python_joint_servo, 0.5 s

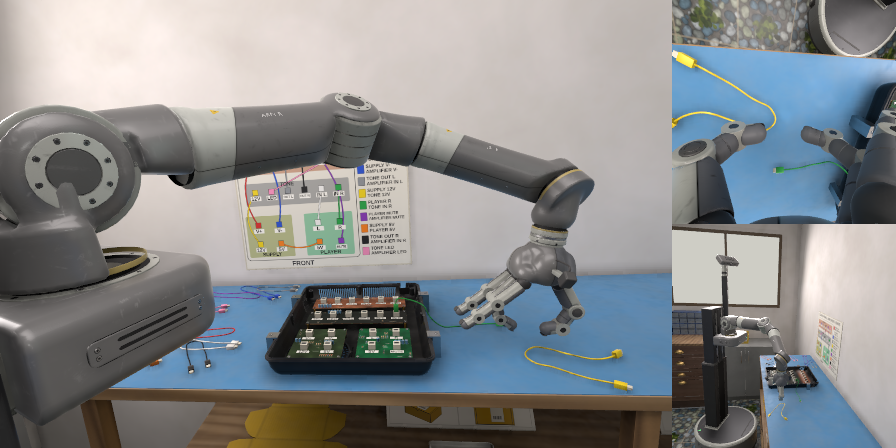R joints 15 82 -56 54 -89 -94 35, 618 -395 69, -7 16 -99, -36 92 17, 42, tips 0 -34 158, 30 123 159, 0 31 160, -30 122 159. Torso joints 892. Base. Camera -128 -424 437, 85 50 -19, 49 -87 -8
arm.servo_j([0.256, 1.432, -0.978, 0.947, -1.550, -1.633, 0.609])
arm.gripper.move(0.042)
arm.move_thumb(0.000, -0.034, 0.158)
arm.move_index(0.030, 0.123, 0.159)
arm.move_middle(0.000, 0.031, 0.160)
arm.move_ring(-0.030, 0.122, 0.159)
torso.move(0.892)
base.move(0.000, 0.000, 0.000)

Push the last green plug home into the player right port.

arm.servo_j([0.260, 1.422, -0.977, 0.939, -1.555, -1.650, 0.624])
arm.move_index(0.030, 0.125, 0.157)
arm.move_middle(0.000, 0.032, 0.161)
arm.move_ring(-0.030, 0.125, 0.156)
